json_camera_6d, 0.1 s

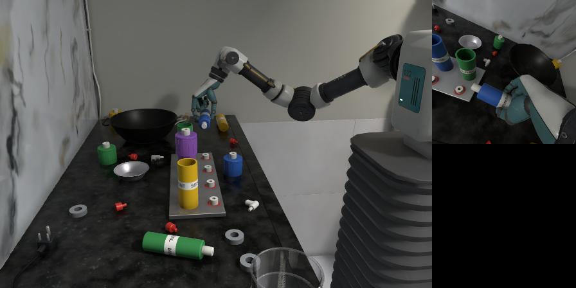R -34 -97 1281, 16 98 13, -99 15 7, 17, tips 16 30 124, 16 78 125, 6 45 63, -10 43 56, -22 42 51. Base. Camera 503, 0 -93 -37
{"arm": {"position": [-0.034, -0.097, 1.281], "rotation": [-0.045, 0.140, -0.989, -0.986, 0.154, 0.067], "gripper": 0.017, "thumb": [0.016, 0.030, 0.124], "index": [0.016, 0.078, 0.125], "middle": [0.006, 0.045, 0.063], "ring": [-0.010, 0.043, 0.056], "little": [-0.022, 0.042, 0.051]}, "base": [0.000, 0.000, 0.000]}

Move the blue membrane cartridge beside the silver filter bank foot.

{"arm": {"position": [-0.022, -0.079, 1.279], "rotation": [0.212, 0.109, -0.971, -0.962, 0.200, -0.187], "gripper": 0.002, "thumb": [0.017, 0.049, 0.118], "index": [0.017, 0.058, 0.121], "middle": [0.006, 0.045, 0.063], "ring": [-0.010, 0.043, 0.056], "little": [-0.022, 0.042, 0.051]}, "base": [0.000, 0.000, 0.000]}
